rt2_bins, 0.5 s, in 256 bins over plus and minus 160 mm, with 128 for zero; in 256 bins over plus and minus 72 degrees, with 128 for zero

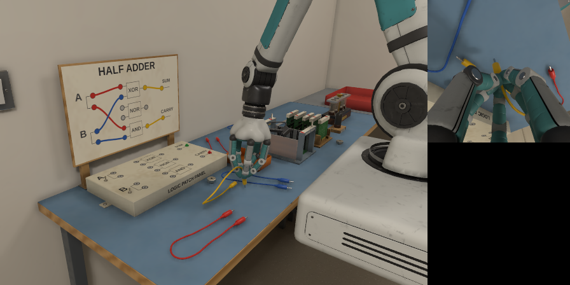R 425 -80 68, 0 17 -98, 4 98 17, 2, tips 0 -3 141, 8 1 145, 6 10 148, -6 10 148, -8 1 144. Base. Camera 24 591 440, 56 -75 -35, -80 -61 1

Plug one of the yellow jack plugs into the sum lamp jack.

0 128 127 144 125 128 128 255 128 128 128 128 128 128 128 127 127 129 127 128 128 128 128 128 128 128
